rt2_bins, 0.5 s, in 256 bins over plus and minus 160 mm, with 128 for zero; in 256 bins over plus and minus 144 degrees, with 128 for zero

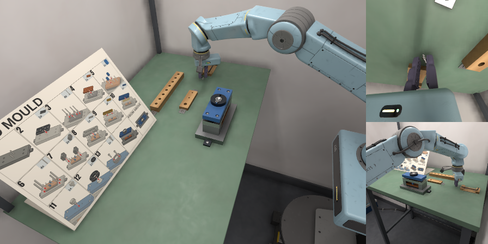R 731 -188 25, 0 0 -100, 87 50 0, 13. Camera 440 576 570, 33 -62 -71, -91 -41 -6

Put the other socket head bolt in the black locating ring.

0 125 130 120 128 128 128 207
